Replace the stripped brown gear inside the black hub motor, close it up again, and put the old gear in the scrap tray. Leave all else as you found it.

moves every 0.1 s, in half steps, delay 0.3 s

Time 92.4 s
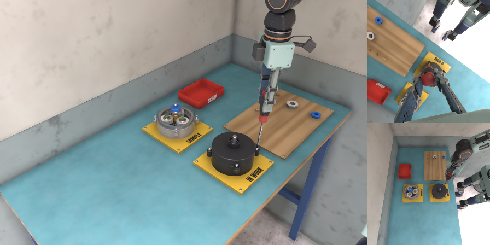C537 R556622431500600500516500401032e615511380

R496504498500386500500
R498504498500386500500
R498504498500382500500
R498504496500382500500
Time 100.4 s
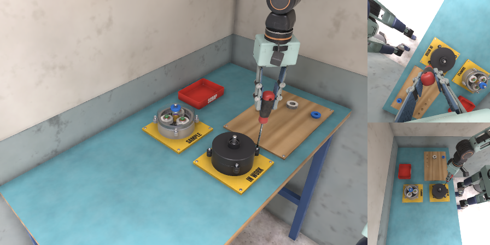C537 R557622430500600500400500491032e621511387

R500490500500508500500
R500490500500548500500
R500494498500590500500
R498498498500610500500
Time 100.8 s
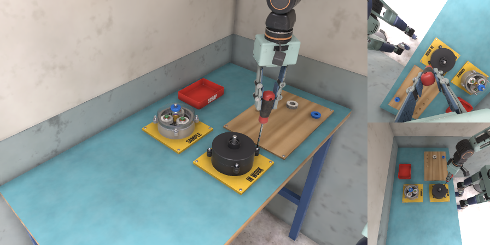C537 R557621430500600500400500490032e622511386

R498500498500612500500
R496500498500614500500
R496500500500612500500
R496500500500616500500
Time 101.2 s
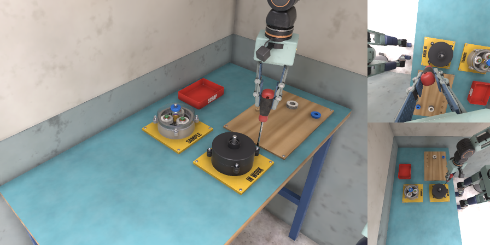C537 R556621430500600500416500554032e621510385

R498500500498614502500
R498498500500614502500
R498498502500614500500
R498500502500612500500
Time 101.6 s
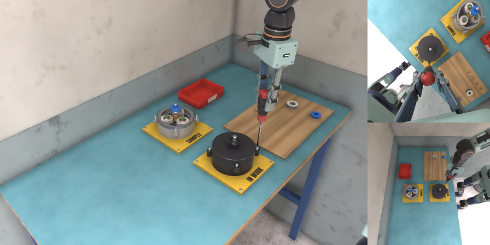C537 R555621430500600500485500599032e619510384

R498500502498614500500
R500500502498616502500
R500500504500616500500
R500500504500614500500
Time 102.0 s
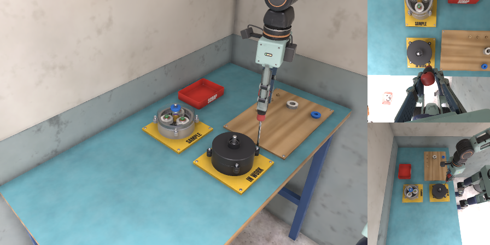C537 R555621430500600500564500577032e618510383

R500498502500612500500
R502498502500616500500
R502500502500614500500
R502500502500614500500
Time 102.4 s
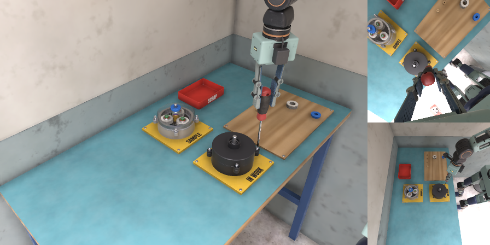C537 R555621431500600500600500501032e617510382

R504500502500612500500
R504498500500616502500
R502500500500608502500
R502500500500568500500
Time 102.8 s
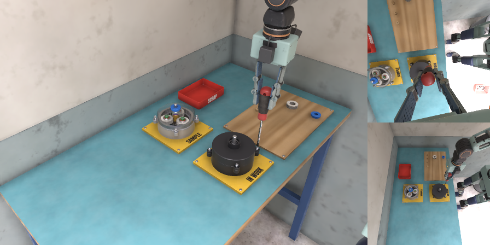C537 R556621431500600500566500425032e616510381

hold
R500502500
R500504498500500500500
R500508498
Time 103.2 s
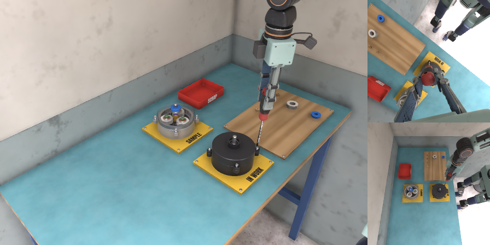C537 R556621431500600500510500401032e616510380

R500510500500492500500
R498508502500452500500
R498504500500408500500
R496504500500386500500
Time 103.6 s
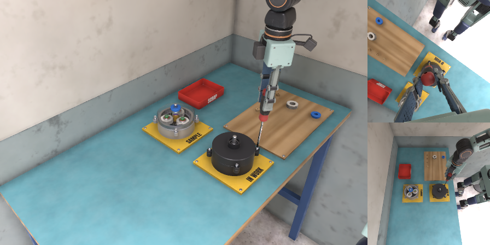C537 R556622431500600500511500401032e616510380

R496504500500384500500
R498504498500384500500
R498504498500382500500
R498504498500382500500
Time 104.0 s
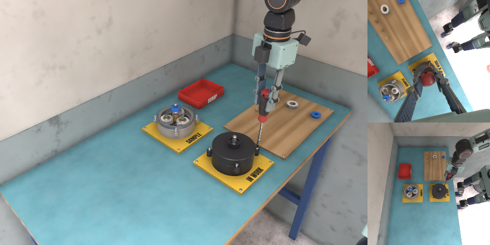C537 R556622431500600500570500428032e616511382

R498504498500380500500
R500504498500382500500
R500504496500384500500
R500504496500382500500
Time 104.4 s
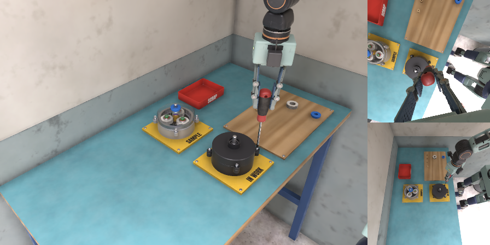C537 R555622431500600500600500508032e617511383

R502504498500384500500
R502504498500382500500
R504504498500380500500
R504504498500382500500e510502510
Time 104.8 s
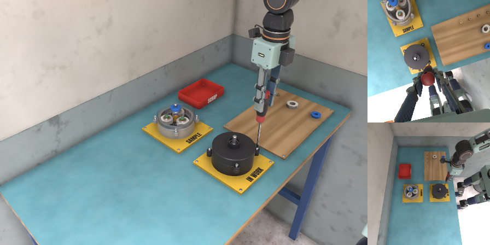C537 R555622430500600500559500581032e618511383

R504504500500382498500
R504504500500382498500
R504504502500382500500
R504504502500384500500
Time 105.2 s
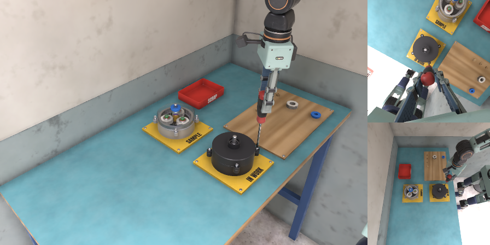C537 R556622429500600500476500597032e620511385

R504504502500382498500
R502504502502382498500
R502504504502380500500
R502504504500382500500
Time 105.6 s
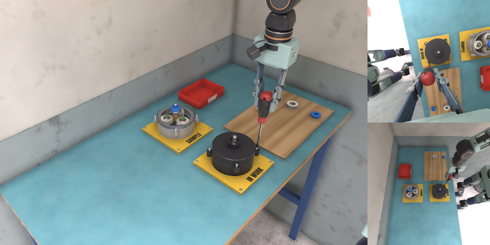C537 R556622430500600500410500544032e621511386

R502504504500392498500
R500504504500430498500
R500504502500472500500
hold
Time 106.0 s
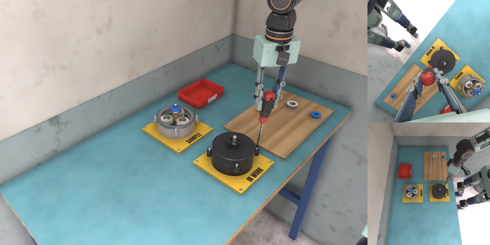C537 R557622430500600500408500460032e622511388

hold
R500502500
R500498500500506500500
R500490500500526500500
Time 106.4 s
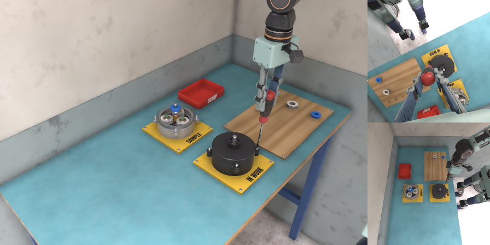C537 R557622431500600500419500441032e622511388

R500480500500548500500
R500476500500574500500
R500476502500596500500
R496480506500606500500
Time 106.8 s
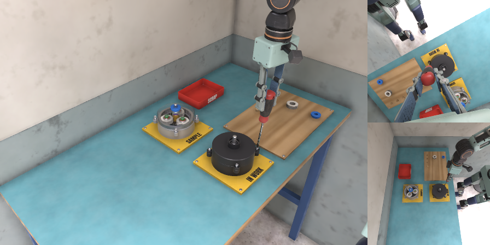C537 R557621431500600500412500452032e622511387

R490486510500610500500
R484494514500608500500
R482498516500608500500
R480500518500610500500
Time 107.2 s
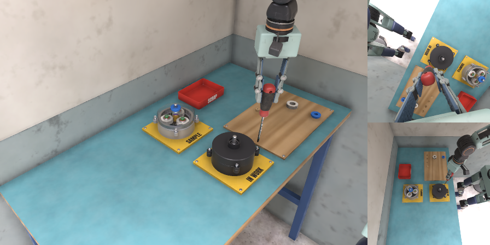C537 R556616431500600500403500522032e622510385

R480500520500612502500
R480500520500612502500
R480500518500612500500
R480498518500608500500
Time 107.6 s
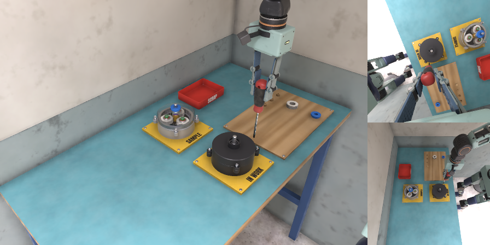C537 R552615435501600500449500586032e618512388

R480500518500610502500
R480500518500610502500
R480500520500612502500
R480500520500612500500
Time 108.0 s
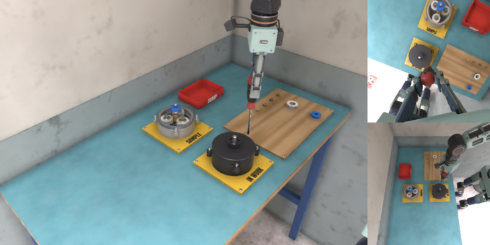C537 R548615439501600500529500596032e613514390

R480498518500610500500
R480498518500608502500
R480498520500610502500
R482500518500610500500e478510510
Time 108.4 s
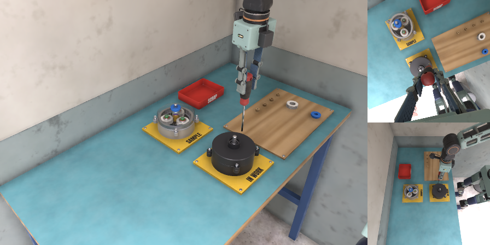C537 R543616443500600500590500543032e607516392

R482502516500610500500
R486508514500610502500
R490512508500608502500
R496514504500604500500
